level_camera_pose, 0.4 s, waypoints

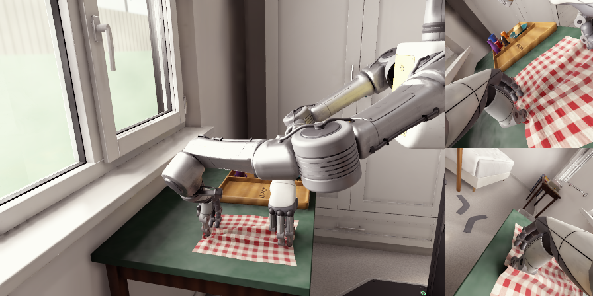R 146 476 754, 0 100 -1, -32 -1 -95, 25, tips 16 32 133, 26 73 135, 7 74 135, -11 44 71. L -57 476 813, 0 100 0, -31 0 -95, 30, tips 15 -31 132, 25 -79 135, 7 -75 134, -10 -43 65. Base. Camera 1242, -1 29 96, 100 5 0
R537619439500600499468499405025t500500500i500500500m500500500r500500500 L486619453500600500469500405030t500500500i500500500m500500500r500500500 B500500500

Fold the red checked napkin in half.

R537620439500600500468500405044t498487502i501509501m500503501 L486620453500600500469500405032t499505502i500505500m500502501r500499499 B500501500
